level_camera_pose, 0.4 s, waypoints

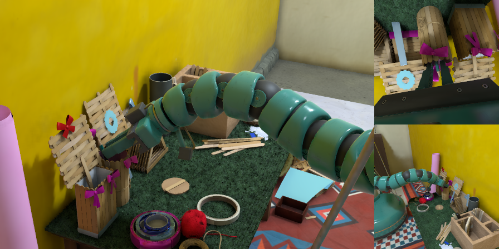R -137 537 875, -79 61 9, -12 0 -99, 18. Camera 659, 1 48 88, 100 -3 0
R466634469421561509488500401018

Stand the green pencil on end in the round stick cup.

R475624468
